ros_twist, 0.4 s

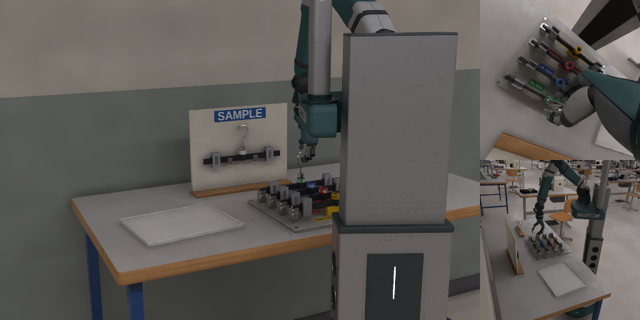R 454 153 168, 58 15 -80, -77 -20 -60, 35, tips 15 22 124, 21 72 125, 4 72 126. Base. Camera -1447 354 593, 97 1 -23, 0 -100 -1

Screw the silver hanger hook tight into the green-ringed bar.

twist: {linear: {x: 0.024, y: 0.008, z: -0.018}, angular: {x: 0.00, y: 0.00, z: 0.00}}
gripper: {position: 0.024}
thumb: {thumb_x: 0.000, thumb_y: 0.016, thumb_z: 0.000}
index: {index_x: 0.000, index_y: -0.011, index_z: 0.000}
middle: {middle_x: 0.000, middle_y: -0.015, middle_z: 0.000}
cmd_vel: {linear: {x: 0.000, y: 0.000}, angular: {z: 0.000}}
